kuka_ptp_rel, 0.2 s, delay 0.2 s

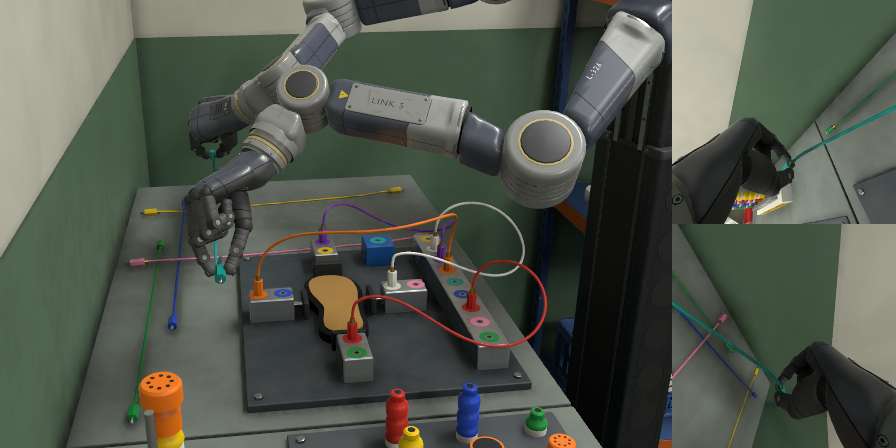R joints 30 74 -100 77 21 -98 58, 580 -297 188, -14 -67 -73, 95 -31 10, 1, tips 13 36 124, 17 59 125, 6 45 63, -10 43 56, -22 42 51. L joints 11 57 -59 62 0 -74 27, 688 152 188, 15 49 -86, -99 12 -11, 2, tips 12 -34 124, 17 -56 125, 6 -45 63, -10 -43 56, -22 -42 51. Torso joints 681. Base. Camera 887 1005 593, -35 -86 -38, -92 38 0

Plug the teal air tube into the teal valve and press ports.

R: PTP_REL {A1 2.83, A2 -0.14, A3 3.47, A4 3.81, A5 1.87, A6 0.87, A7 0.54}
R: GRIP(0.0)
R: SET_thumb({thumb_x -0.5, thumb_y -8.0, thumb_z 3.0})
R: SET_index({index_x -1.2, index_y 8.0, index_z 3.9})
L: PTP_REL {A1 -0.81, A2 -0.38, A3 2.96, A4 2.96, A5 0.59, A6 -5.22, A7 5.14}
L: GRIP(0.5)
L: SET_thumb({thumb_x 0.4, thumb_y 9.2, thumb_z 3.9})
L: SET_index({index_x -2.1, index_y -7.7, index_z 3.9})
